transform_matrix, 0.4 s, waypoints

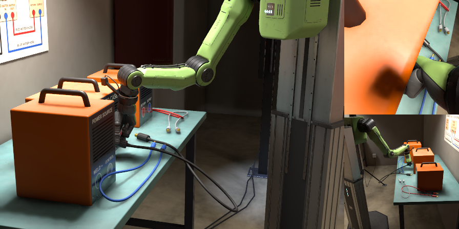R 561 -291 65, 57 13 -81, -68 -47 -56, 11, tips -4 35 119, 23 54 123, 6 67 126, -10 43 55. Base. Camera 1431 1018 588, -63 -73 -27, -76 65 1
matrix: 0.456 -0.684 0.570 0.561 -0.872 -0.470 0.133 -0.291 0.177 -0.558 -0.811 0.065; gripper: 0.011; thumb: -0.004 0.035 0.119; index: 0.023 0.054 0.123; middle: 0.006 0.067 0.126; ring: -0.010 0.043 0.055
base: 0.000 0.000 0.000

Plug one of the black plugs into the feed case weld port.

matrix: 0.456 -0.684 0.569 0.564 -0.873 -0.469 0.136 -0.294 0.174 -0.559 -0.811 0.065; gripper: 0.000; thumb: 0.011 0.064 0.108; index: 0.021 0.045 0.119; middle: 0.005 0.046 0.116
